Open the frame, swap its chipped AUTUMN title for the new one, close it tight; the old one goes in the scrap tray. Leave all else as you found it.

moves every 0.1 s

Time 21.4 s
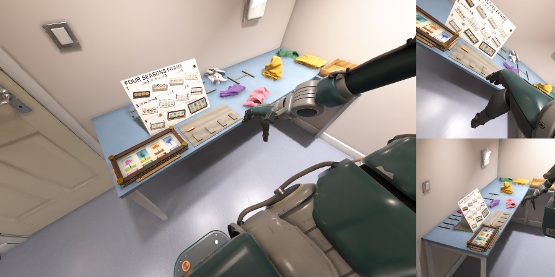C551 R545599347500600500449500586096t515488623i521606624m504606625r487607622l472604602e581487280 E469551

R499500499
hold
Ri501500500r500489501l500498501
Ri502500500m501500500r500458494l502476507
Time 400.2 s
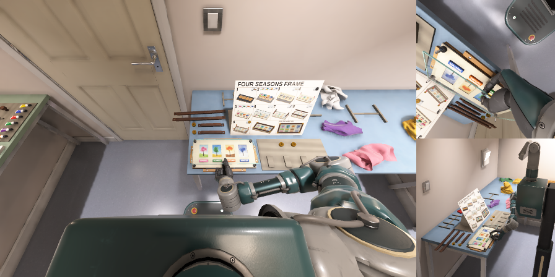C562 R520662307499520598501598480007t514540622i518556623m507568626r490543556l478542551e591604277 E500562

R499499496494501502500i501496498m499494499
R499500497494501501500
R499501497494500500500
R500502496493500500500
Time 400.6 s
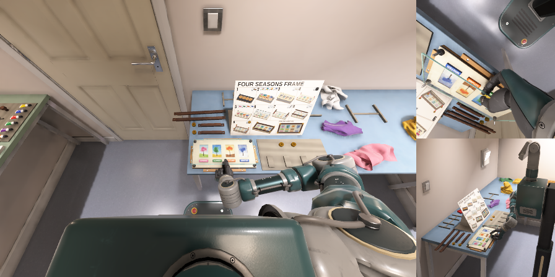C562 R520663306500529596500596471004t515540623i519555623m506562625r490543556l478542551e592602278 E500562

R500503496493500500500t500502500i500496499
R499502497494500499500
R499502497494500499500t500503500
R499502497493500500500t500503499
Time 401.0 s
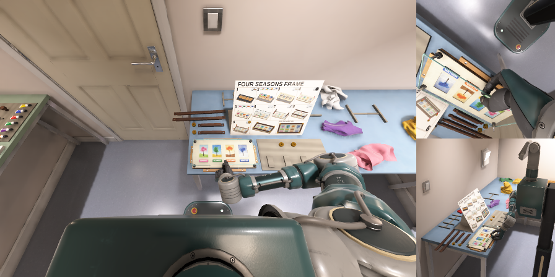C562 R521665305500538592500592462004t514539623i518555623m506562625r490543556l478542551e593601279 E500562

R499502497493500500500
R499501497493500500500t500504498
R499501496494500500500
R499502496494500500500t501505498
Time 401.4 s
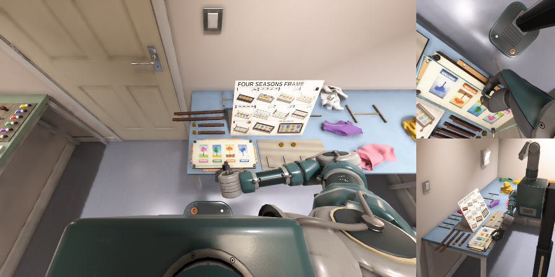C562 R521666304500547588500588453004t514540623i518555623m506562625r490543556l478542551e593599280 E500562

R499502496494500500500t501505498
R499502497494500500500t501506498
R499502497495500500500
R499502497495500500500t501506497i500495498
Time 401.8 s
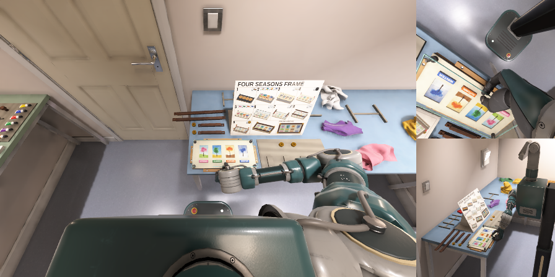C562 R520667303500554584499584446003t514540623i518556623m506562625r490543556l478542551e594598281 E500562

R499502496495500500500t501507497
R499502495495500500500
R499501494495500499500t501508497i500495497
R499501492495500499500
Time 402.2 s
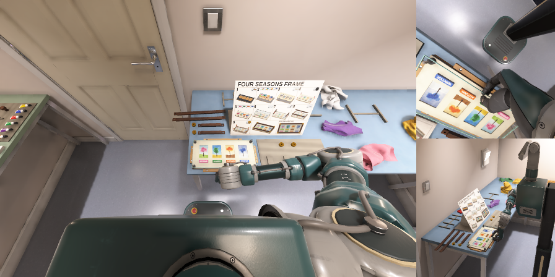C562 R520668302500560580500580440003t514540622i518556623m506562625r490543556l478542551e594598282 E500562

R499500488496499500500
R499496483497499500500t501509497
R500489483497500500500t501508497i501494498
R500481490495500500500t500493502i502503502r500498503l500498504
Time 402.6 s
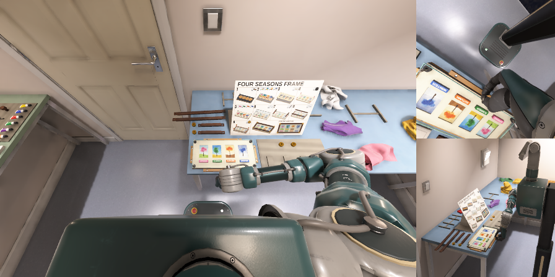C562 R520665296499565576500576435000t515544621i518554622m506562625r490543556l478542551e594597281 E500562

R499477497494500500500t500489503i503506503m500501501r500497504l500499503
R499478500495500499500t500489503i504507503r500499505l501498506
R499483500496500499500t500492502i503506502r500499503l501500503
R499490499i503503501l500500503
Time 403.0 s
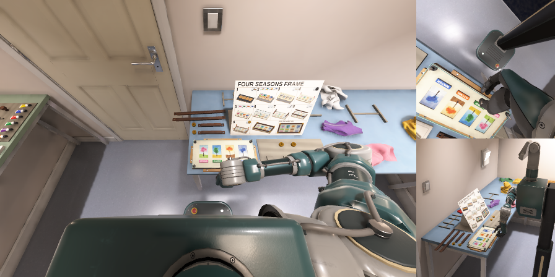C562 R520657296500570571500571430015t515532624i522562625m506563626r490541562l478540556e595594284 E500562

Ri502502500r500500502l500500502
R499500499500501500500r500500502
R499500499r500500502
Rr500500502l501500501
Rr500500502
